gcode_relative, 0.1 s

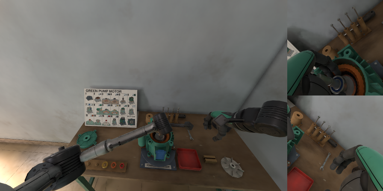R 400 -238 318, 1 -1 -100, 99 13 0, 39, tips 15 20 124, 24 74 126, 6 73 125, -10 40 66, -21 39 59. L 457 -39 209, 1 -1 -100, -100 -3 -1, 31, tips 16 -23 124, 24 -69 125, 6 -69 125, -10 -43 56, -22 -41 51. Base. Camera 98 10 691, 82 9 -57, 11 -99 0

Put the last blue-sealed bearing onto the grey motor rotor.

T1 G91 G1 X0.0 Y0.0 Z0.0 A0.0 B0.0 C0.0 S38.9
T2 G91 G1 X0.0 Y0.0 Z0.0 A0.0 B0.0 C0.0 S36.6
T2 M100 (thumb) 0.2 1.4 0.0
T2 M100 (index) 0.0 -1.5 0.0
T2 M100 (middle) 0.0 -1.6 0.2
